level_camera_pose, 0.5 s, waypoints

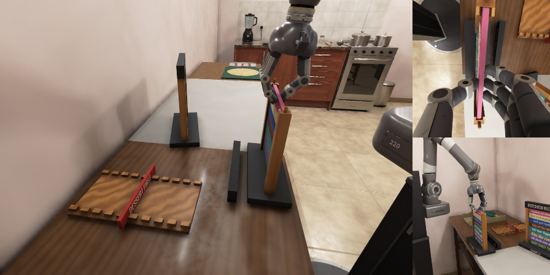R 202 191 572, -9 100 2, -98 -9 17, 5, tips 0 -16 175, 30 13 178, 0 13 178, -30 13 177. Base. Camera 463, 0 51 86, 100 0 0
R550548393491600502402491517005t500500500i500500500m500500500r500500500 B500500500

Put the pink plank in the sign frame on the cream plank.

R551548393491600502402491517013t500496500i500503500m500505500r500504500
